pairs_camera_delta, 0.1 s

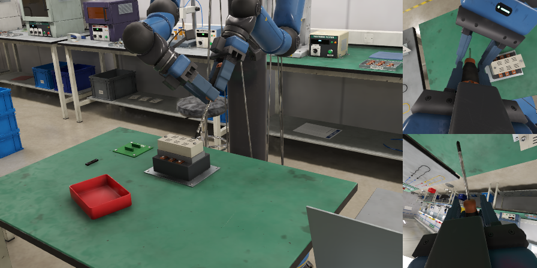R 20 -96 1095, 77 60 23, -32 4 95, 44. L 37 -122 1101, -35 92 -15, -46 -3 89, 31. Base. Camera 560, -5 -93 -36

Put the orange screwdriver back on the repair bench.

R: position x=+1 y=+1 z=+0 rotation rx=-0.1 ry=+0.1 rz=+0.0 | L: position x=+0 y=+0 z=+0 grip=-31 | base forward=+0 left=+0 turn_left=+0.0
